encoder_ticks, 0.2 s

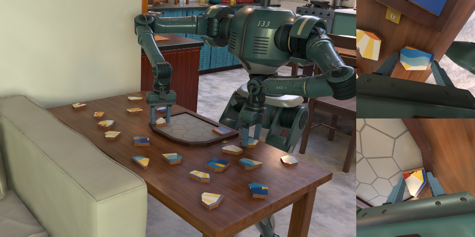R joints 90 42 -117 108 -99 67 6, 406 -188 28, -2 -3 -100, 88 -47 0, 52. L joints 73 48 -109 135 59 -76 6, 265 155 19, 0 -1 -100, -100 -6 0, 78. Torso joints 321. Base. Camera 1445 884 605, -68 -64 -35, -70 72 5
3069,2530,722,3280,925,2808,2113,52,2875,2596,812,3583,2714,1179,2117,78,321,0,0,2048

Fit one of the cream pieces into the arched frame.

3069,2530,722,3280,925,2808,2113,61,2875,2596,812,3583,2714,1179,2117,67,321,0,0,2048
